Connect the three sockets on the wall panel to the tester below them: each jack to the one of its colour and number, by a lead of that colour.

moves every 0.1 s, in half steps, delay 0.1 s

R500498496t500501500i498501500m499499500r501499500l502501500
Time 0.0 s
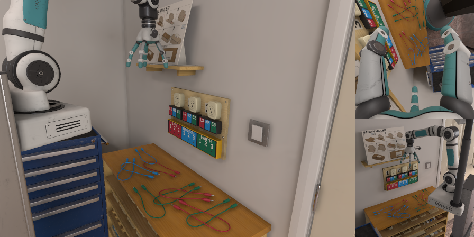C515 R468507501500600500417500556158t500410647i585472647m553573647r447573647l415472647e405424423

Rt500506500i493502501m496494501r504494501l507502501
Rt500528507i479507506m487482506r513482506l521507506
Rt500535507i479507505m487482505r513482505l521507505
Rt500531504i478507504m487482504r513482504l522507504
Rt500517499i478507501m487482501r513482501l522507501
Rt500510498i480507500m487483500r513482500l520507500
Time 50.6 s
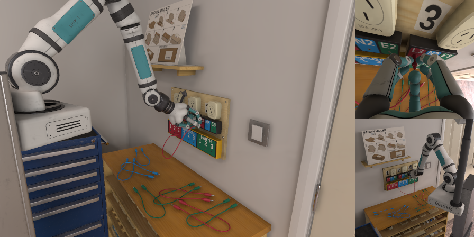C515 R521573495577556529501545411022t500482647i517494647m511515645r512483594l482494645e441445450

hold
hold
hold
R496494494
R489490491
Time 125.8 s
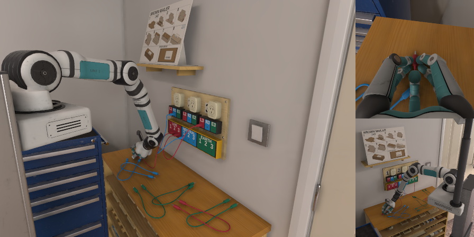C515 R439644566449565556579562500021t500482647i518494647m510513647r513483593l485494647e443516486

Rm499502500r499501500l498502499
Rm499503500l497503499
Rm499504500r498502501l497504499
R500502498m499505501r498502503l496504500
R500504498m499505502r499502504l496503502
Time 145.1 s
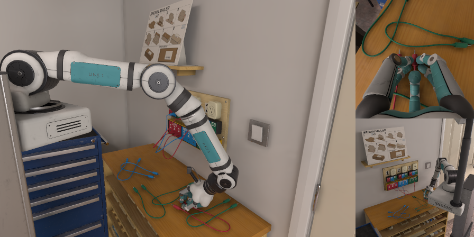C515 R510645451446573542583555510020t500482647i518494647m510511646r512483593l486493646e484516420

Rm498505502l497504502
Rm496507502l496507502
Rm490496499l507509499
Rm485488489l516511489
Rm487489489l514509489
Rm492495493l507506493
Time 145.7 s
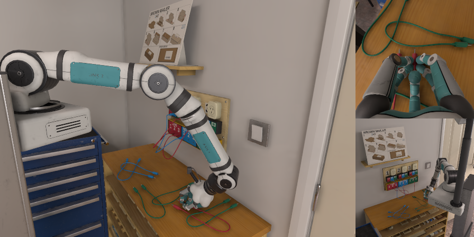C515 R510645451446573542583555510016t500482647i518494647m506507645r512483593l492497645e484517420

Rm492496495l506507495
Rl506506496
hold
Rm493496496
hold
Rl506505496
hold
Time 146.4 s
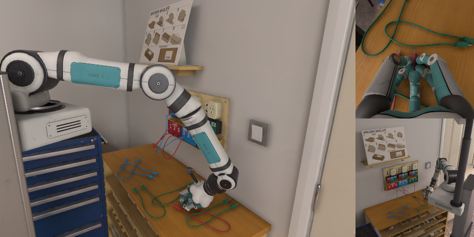C515 R510645451446573542583555510016t500482647i518494647m506507644r512483593l492497644e484517420

hold
R498496500
R498494500
R496490500
R496486500
R498480500
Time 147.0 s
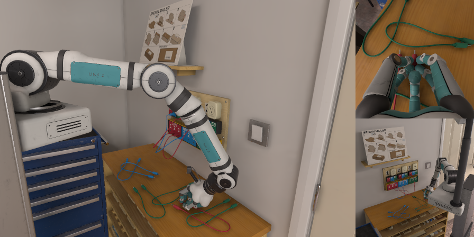C515 R510644451446573542583555510016t500482647i518494647m505508644r512483593l491498644e484516420

R498476500
R498472500
R498472498
R498482498
hold
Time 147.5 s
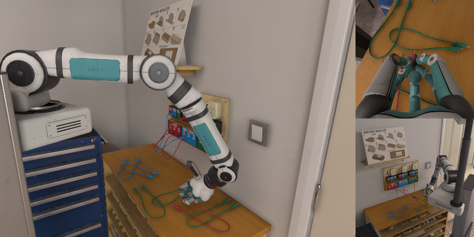C515 R510638451447573542583555510016t500482647i518494647m505508644r512483593l491498644e484510420

hold
R498492500
R498482500
R498470498
R498458496500504502500
R501448492500508502500
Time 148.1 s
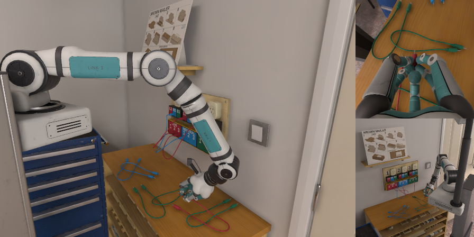C515 R510633451447573542583555509016t500482647i518494647m505508644r512483593l491498644e483504419

R503446488502512502500
R503448486502514502500
R503452486502514502500
R503456488502516502500
R503458486502516502500
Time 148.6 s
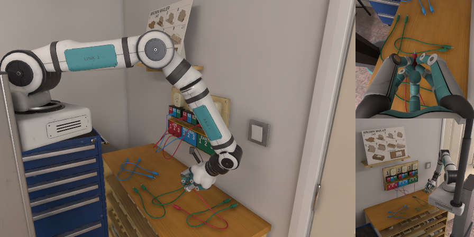C515 R512621449450572548583556501016t500482647i518494647m505508644r512483593l491498644e482493415

R507446484502518502500
R509430479500522502500
R511416477500524502500
R510408475500526502500
R511406477500526502500
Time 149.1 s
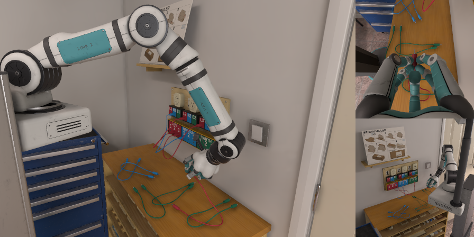C515 R515604444460571558580558486016t500482647i518494647m505508644r512483593l491498644e478479409

R511404477500524502500
R511404479500522500500
R511404479500522500500
R509402483502522500500
R505402486502520500500
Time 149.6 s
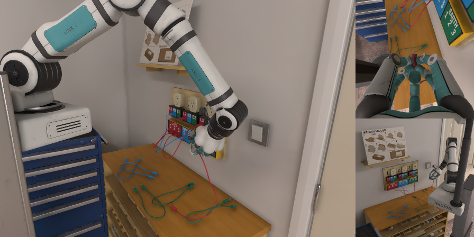C515 R519578438474571566574558467016t500482647i518494647m505508644r512483593l491498644e467459404

R503402490500518500500
R501402492500518500500
R500402494500518500500
R500402496500516500500
R498400498500514500500
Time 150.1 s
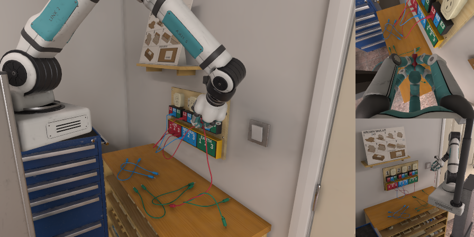C515 R521549435488571570566558453016t500482647i518494647m505508644r512483593l491498644e448440404

R496400500500514500500
R496404500500514500500
R496410500502512500500
R496428500502510498500
R498448500500508498500
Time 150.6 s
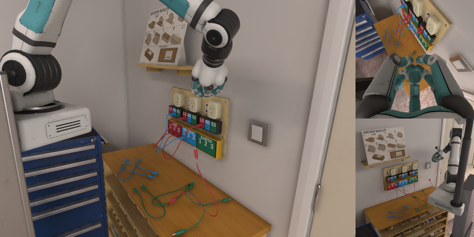C515 R521525435497571571560558445015t500482647i518494647m503507643r512483593l493500643e435432405

R498466500
R498476500502502500500
hold
R500496498
hold
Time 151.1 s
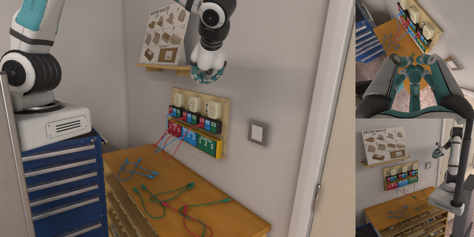C515 R521516435500570571559557443015t500482647i518494647m503507643r512483593l493500643e429429406

hold
hold
Rm507506504l492495504
hold
hold
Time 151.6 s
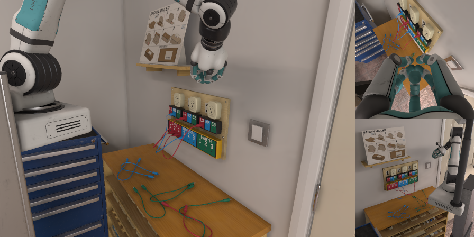C515 R521516435500570571559558443016t500482647i518494647m504508644r512483593l492499643e430429406

hold
hold
Rl499500500
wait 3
R498506502502504500500
R500516502506506502500
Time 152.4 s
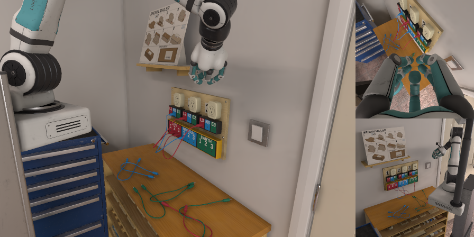C515 R521516435500570571559558443020t500482647i518494647m509513647r512483593l485495647e430429406

R504530502512510501500
R506546504518514503500
R508564507524522504500
R513582511528528504500
R515600513530536506500
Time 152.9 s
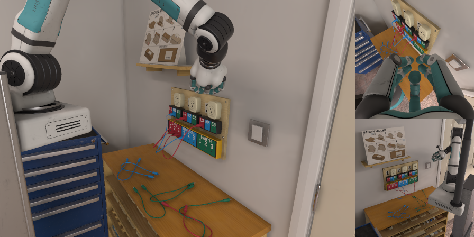C515 R523527437508560580550567445021t500482647i518494647m509513647r512483593l485495647e435432404

R515612515528542506500
R515618517520546507500
R515620521512544507500
R515618523506542508500
R517618523498540506500
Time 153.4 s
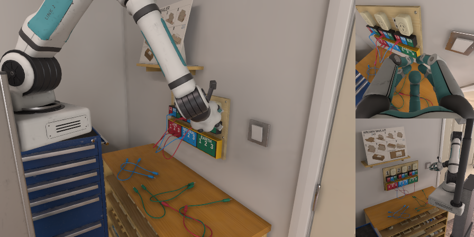C515 R529557441536543583524582448021t500482647i518494647m509513647r512483593l485495647e453444400

R517618523490536507500
R520616525486534507500
R520614525482532505500
R520614527478528505500
R520616527476524505500
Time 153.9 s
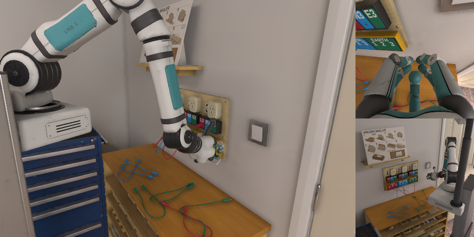C515 R535590447558551563500578437021t500482647i518494647m509513647r512483593l485495647e468461408

R522614525474522506500
R519606523478520505500
R515598521482516503500
R509586513486512503500
R504570508492506501500
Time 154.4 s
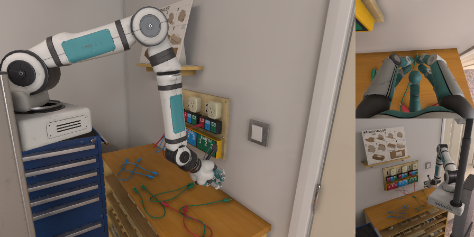C515 R541624453565566538481562424021t500482647i518494647m509513647r512483593l485495647e479485426

R502552504
R500536502498502500500
R500520502
R498512500
hold
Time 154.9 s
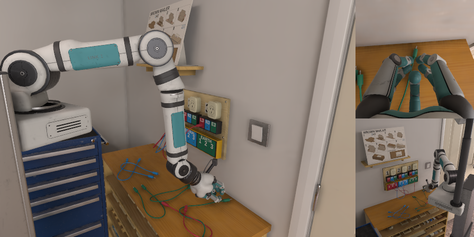C515 R542636453565567535479560423021t500482647i518494647m509513647r512483593l485495647e481494428

hold
hold
R498498500
hold
R506502506502500498500
R517506511
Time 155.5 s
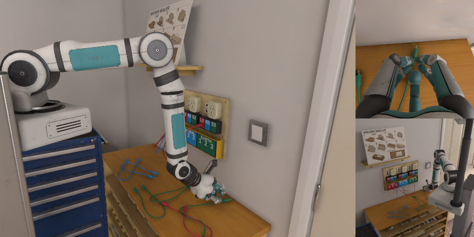C515 R543637454566567535480560423021t500482647i518494647m509513647r512483593l485495647e481495428

R525514516502500496500
R529518520
R519524515502500496500
R508524505
R502522500
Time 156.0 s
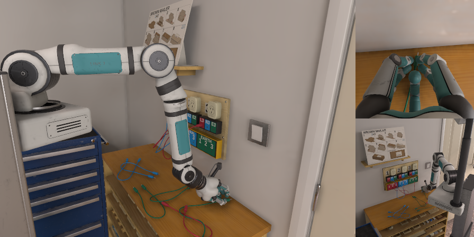C515 R549643458568564536481562424021t500482647i518494647m509513647r512483593l485495647e482504430

R500516500
R498508498
Rm499503501l498501501
Rm498505501l496503502
Rm497508501l495505502
Rm491496499l507508499
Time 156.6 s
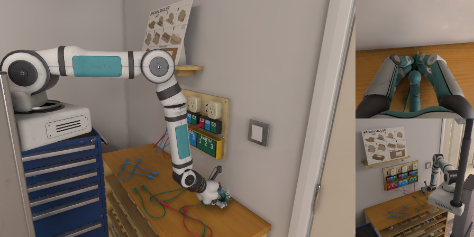C515 R549645458568564536482562424020t500482647i518494647m510511646r512483593l486494646e482506430

Rm486487489l517509489
Rm488488489l515508489
Rm492494493l508507493
Rm493496495l506508494
hold
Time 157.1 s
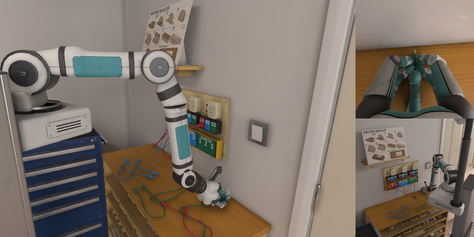C515 R549645458568564536481562424016t500482647i518494647m506507643r512483593l492497644e482506430

Rl506507495
hold
hold
hold
R496496500
R496494500
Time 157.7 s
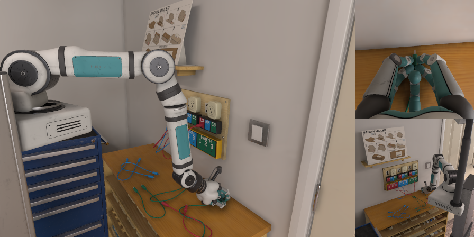C515 R549645458568564536481562424016t500482647i518494647m506507644r512483593l492497644e482506430

R498490500
R500486500
R498480500
R498476498
R498472498
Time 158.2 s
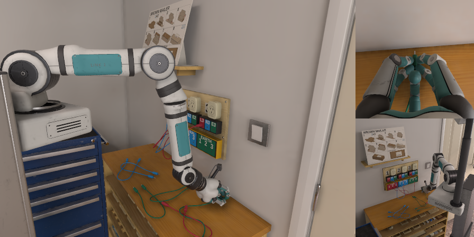C515 R549642458568564536481562424016t500482647i518494647m505508644r512483593l491498644e482503430

R498472498
R498482500
hold
R498498500
hold
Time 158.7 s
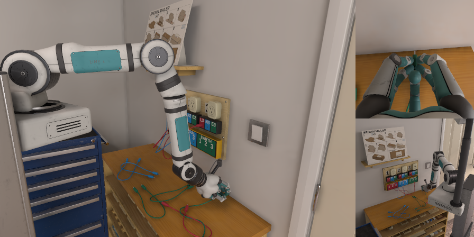C515 R549638458568564536481562424016t500482647i518494647m505508644r512483593l491498644e481499430

hold
hold
R498496498
hold
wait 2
Rm491486489l517504488
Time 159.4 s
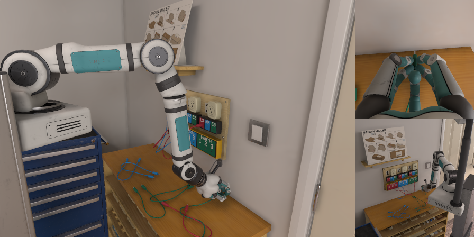C515 R549638458568564536481562424016t500482647i518494647m505508644r512483593l491498644e481499430

Rl518504487
Rm490487489l516505488
Rm488490490l514508489
Rl513509489
hold
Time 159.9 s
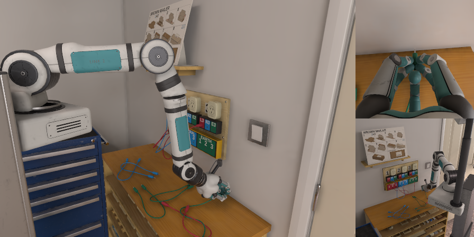C515 R549638458568564536481562424016t500482647i518494647m507505643r512483593l494495643e481499430

hold
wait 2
R498490500
R498482500
R496470498500498500500
R492460495500496502500
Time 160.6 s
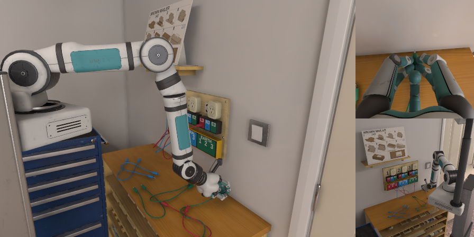C515 R549636458568564536481562424016t500482647i518494647m507505643r512483593l494495643e481497430

R483452491498492502500
R473450490498490502500
R463450486498486504500
R457450481496480506500
R453448479498478506500
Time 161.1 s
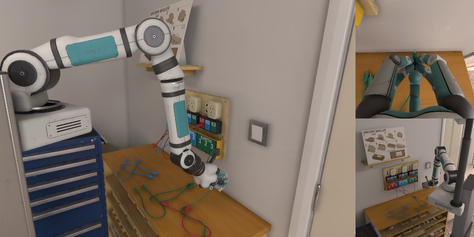C515 R543624456563566540486560422016t500482647i518494647m507505643r512483593l494495643e479484426

R453444479498478506500
R455440481500480506500
R459438483502480504500
R465434484502482504500
R471432486502482506500
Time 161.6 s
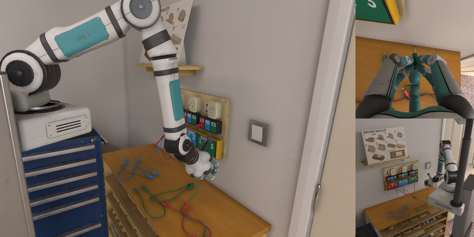C515 R531609451551570551499559419016t500482647i518494647m507505643r512483593l494495643e472467417

R473430490502484506500
R475428490500484504500
R479426491500484502500
R482426493498484502500
R482426493496486502500
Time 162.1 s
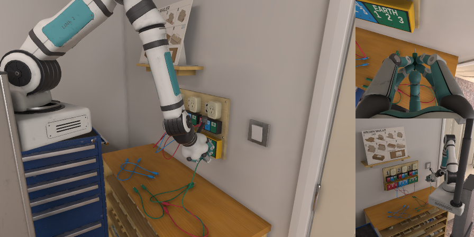C515 R524590448540571558509560421016t500482647i518494647m507505643r512483593l494495643e461451411

R484426493496486500500
R486426493498486500500
R486426493498486500500
R488426493498488498500
R490426495498490498500
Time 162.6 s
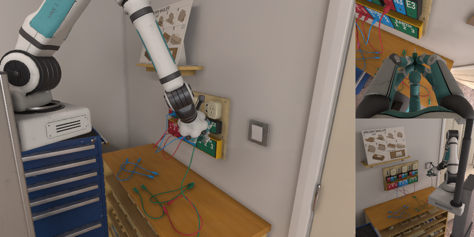C515 R520569446532573561520557421016t500482647i518494647m507505643r512483593l494495643e445438410

R492424495500490498500
R494424494500490498500
R498424494502490500500
R500426496502490500500
R500426496502490500500
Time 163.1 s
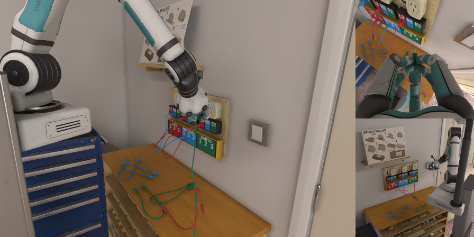C515 R518547444527573563529557423016t500482647i518494647m507505643r512483593l494496643e428429409

R500424496500490500500
R500424496498490500500
R500424496498490500500
R500426496496490500500
R500428496494490500500
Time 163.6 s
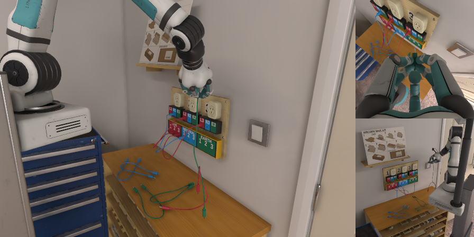C515 R518528443521573565535556425016t500482647i518494647m507505643r512483593l494496643e420426410

R500442498494492500500
R500460500496494500500
R500472500
R500480498498498500500
R498490498
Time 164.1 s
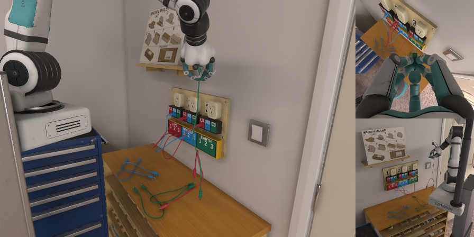C515 R518514442517576562540552425016t500482647i518494647m507505643r512483593l494496643e415424410

hold
hold
hold
hold
R500500500
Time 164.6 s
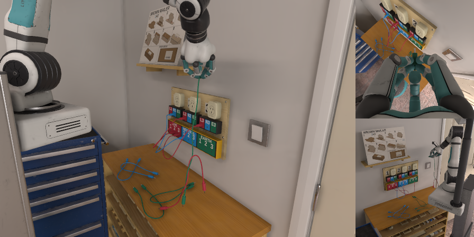C515 R518514442517577562540552425016t500482647i518494647m507505643r512483593l494496643e415424410

hold
hold
hold
hold
hold
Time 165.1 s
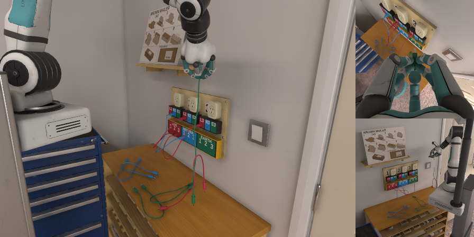C515 R518514443517577562540552425016t500482647i518494647m507505643r512483593l494496643e415424410

hold
hold
hold
hold
hold
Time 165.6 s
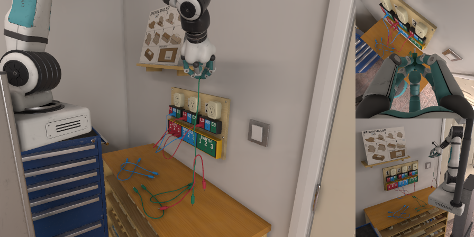C515 R518514443517577562540552425016t500482647i518494647m507505643r512483593l494496643e415424410

hold
hold
hold
hold
hold
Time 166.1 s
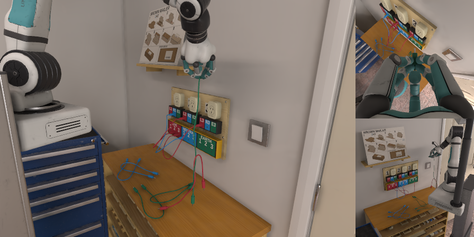C515 R518514443517577562540552425016t500482647i518494647m507505643r512483593l494496643e415424410

hold
hold
hold
hold
hold
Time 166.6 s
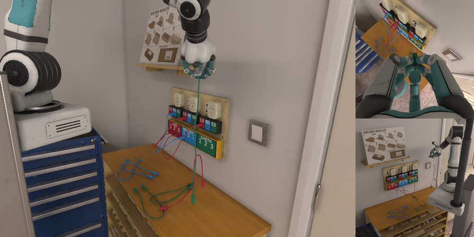C515 R518514443517577562540552425016t500482647i518494647m507505643r512483593l494496643e415424410

hold
R502484500
R504466500
R506454500
R506448502
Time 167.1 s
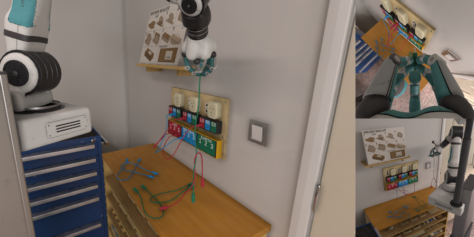C515 R519509443517577562540552425016t500482647i518494647m507505643r512483593l494496643e414424410

R508444503
R506446502
R506452502
R506456502
R504466502
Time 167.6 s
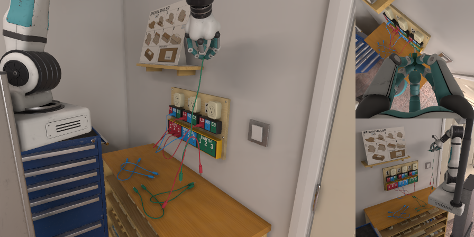C515 R521496443517577562540552425016t500482647i518494647m507505643r512483593l494496643e412424411

R502478500
hold
R500496500
hold
hold
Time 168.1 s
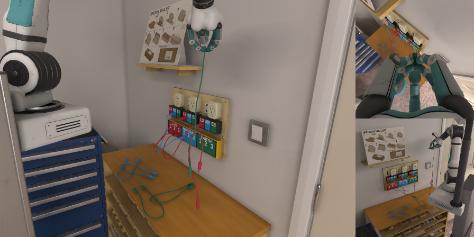C515 R522491443517577562540552425016t500482647i518494647m507505643r512483593l494496643e412424411

hold
hold
hold
hold
hold
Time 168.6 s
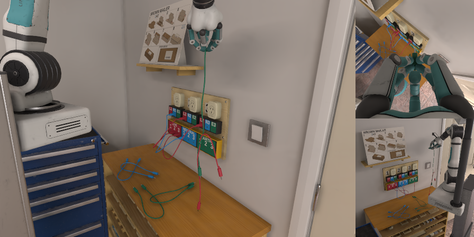C515 R522491444517577562540552425016t500482647i518494647m507505643r512483593l493496643e412424411

hold
R498498498
hold
hold
hold
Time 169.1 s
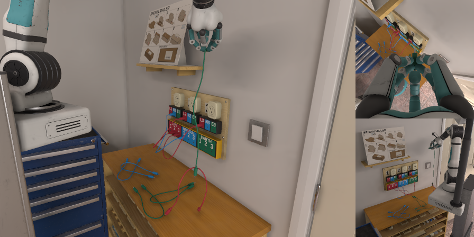C515 R522491443517577562540552425016t500482647i518494647m507505643r512483593l494496643e412424411

hold
hold
hold
hold
hold
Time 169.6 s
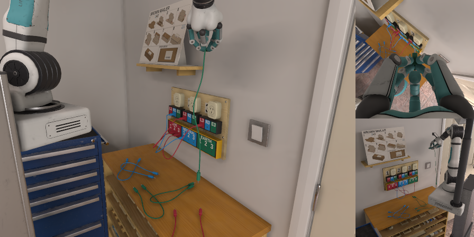C515 R522491443517577562540552425016t500482647i518494647m507505643r512483593l494496643e412424411

hold
hold
hold
hold
hold
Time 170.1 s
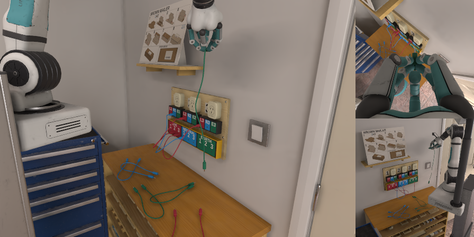C515 R522491443517577562540552425016t500482647i518494647m507505643r512483593l494496643e412424411

hold
hold
hold
hold
hold
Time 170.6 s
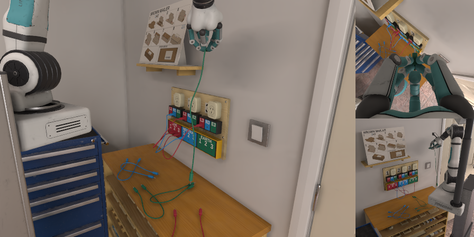C515 R522491443517577562540552425016t500482647i518494647m507505643r512483593l494496643e412424411

hold
hold
hold
hold
hold
